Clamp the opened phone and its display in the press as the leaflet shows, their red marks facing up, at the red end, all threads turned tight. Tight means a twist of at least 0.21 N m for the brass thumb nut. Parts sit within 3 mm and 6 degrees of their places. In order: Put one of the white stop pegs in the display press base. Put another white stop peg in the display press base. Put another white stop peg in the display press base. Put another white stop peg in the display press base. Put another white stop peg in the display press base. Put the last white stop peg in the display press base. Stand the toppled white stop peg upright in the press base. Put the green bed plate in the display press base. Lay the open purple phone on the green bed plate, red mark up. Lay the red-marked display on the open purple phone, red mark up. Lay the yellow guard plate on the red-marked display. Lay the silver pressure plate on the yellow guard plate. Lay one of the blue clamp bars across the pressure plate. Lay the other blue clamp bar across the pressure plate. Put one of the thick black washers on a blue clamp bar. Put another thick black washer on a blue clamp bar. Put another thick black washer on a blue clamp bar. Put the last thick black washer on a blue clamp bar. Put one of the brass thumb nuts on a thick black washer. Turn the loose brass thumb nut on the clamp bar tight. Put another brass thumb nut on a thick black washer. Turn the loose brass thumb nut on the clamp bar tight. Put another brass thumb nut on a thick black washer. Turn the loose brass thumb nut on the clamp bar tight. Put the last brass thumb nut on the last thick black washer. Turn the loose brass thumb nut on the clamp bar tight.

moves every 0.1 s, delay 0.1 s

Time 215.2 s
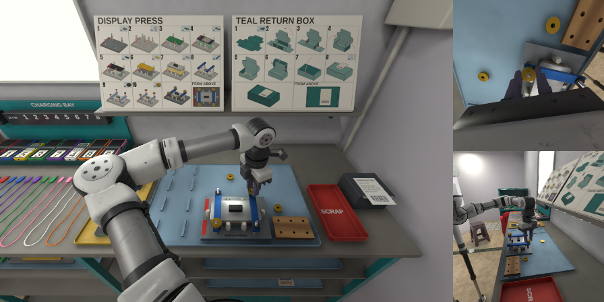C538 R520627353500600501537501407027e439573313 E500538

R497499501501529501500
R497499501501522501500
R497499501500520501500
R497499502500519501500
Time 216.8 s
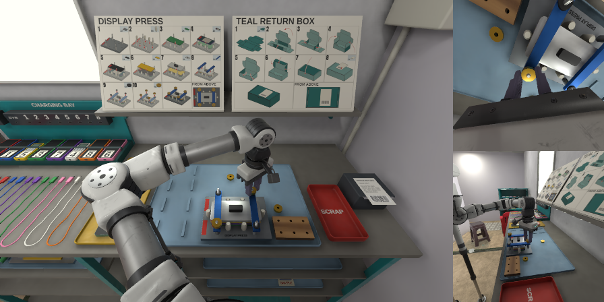C538 R520627353500600500420500440027e439579314 E500538

R498499503501518501500
R498499503501519501500
R498499503501519500500
R498499503501519500500
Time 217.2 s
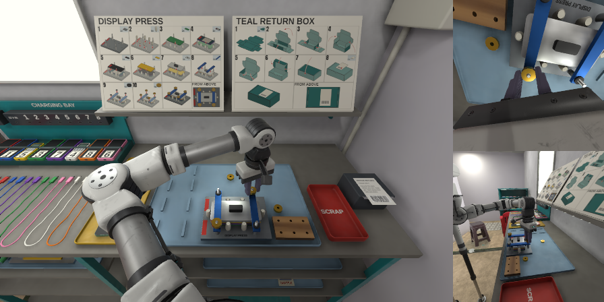C538 R520627352500600500408500462027e439580314 E500538

R498499503501518501500
R498499503501518500500
R498499503501518500500
R498499503501514500500
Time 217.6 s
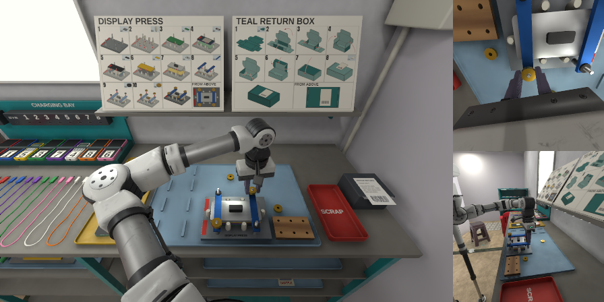C538 R520627352500600500401500487027e439580314 E500538

R498499503501509500500
R499499503501507500500
R500500500500499500500
hold
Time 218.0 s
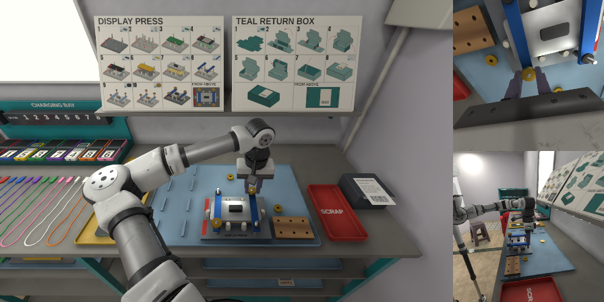C538 R520627352500600500400500502027e439580314 E500538

hold
hold
hold
R500500500500506500500
R500500500500512500500
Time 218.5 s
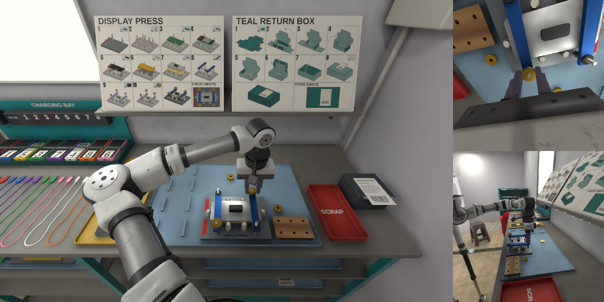C538 R520627352500600500400500499027e439580314 E500538

R500500500500515500500
R500500500500514500500
R500500500500510500500
hold
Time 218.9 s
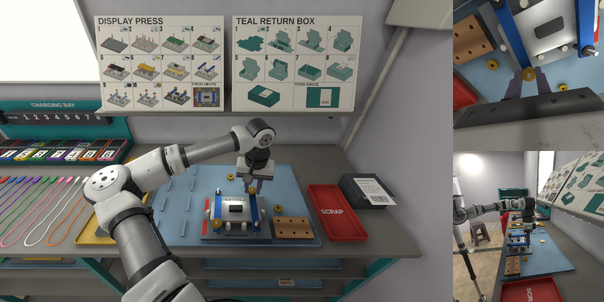C538 R520627352500600500401500516027e439581314 E500538

hold
R500500500500501500511
hold
hold
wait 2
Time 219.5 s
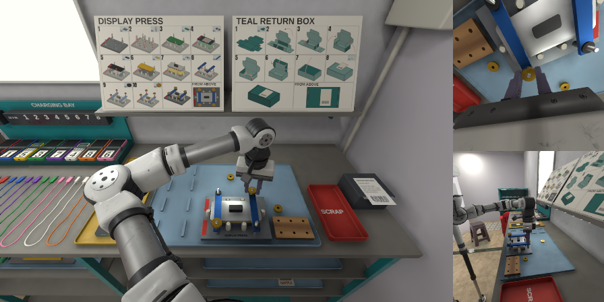C538 R520627352500600500402500520027e439581314 E500538

hold
R500499500
R500492500
R500485500
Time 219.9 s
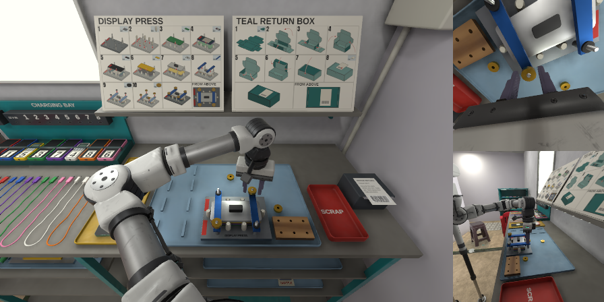C538 R520627352500600500402500520038e439581314 E500538

R503481499500499500500e502481500
R507482498500496500500e504472500
R517487495500486500500e509474504
R526495491500475500504e516483510
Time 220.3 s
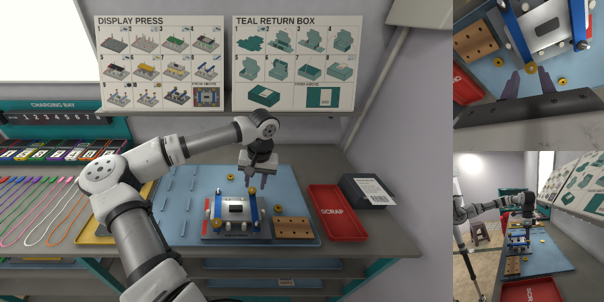C538 R522619352500600500401500516038e440574314 E500538

R537500488500465500500e524488516
R541501487500460500500
R536505489501465500500
R525511492501474500500
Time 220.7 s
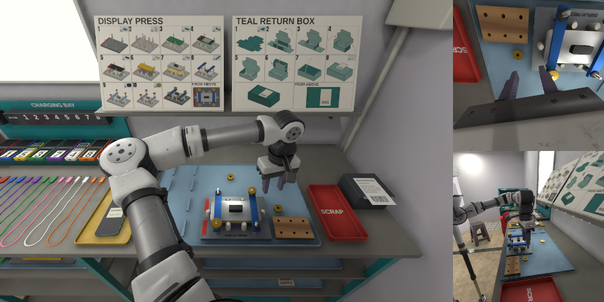C538 R537619347500600501406500467042e449567320 E500538

R515522495500486500500
R509529497
R504527499
R501518499500500499500
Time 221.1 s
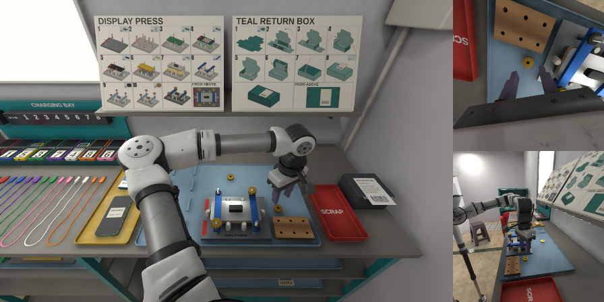C538 R543629345499600501413500451042e455568324 E500538

R500509499
R500503500500500500500
hold
hold
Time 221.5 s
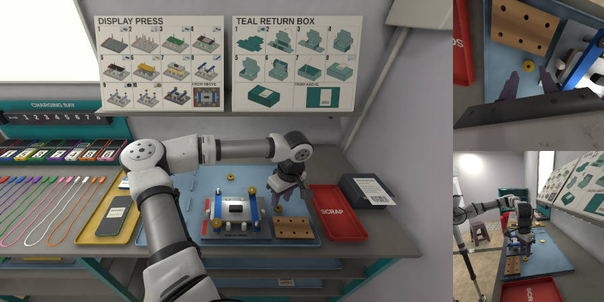C538 R543632345500600501413500451042e455571324 E500538

R500505500
R500511500
R500517500
R500519500
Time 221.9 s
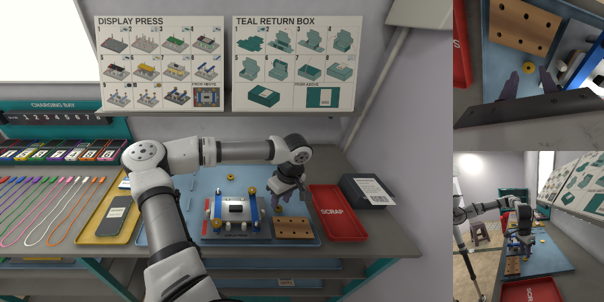C538 R543635345500600501413500451042e455572325 E500538

R500517500500499500500
R500514500
R500511500
R500509500500500500476
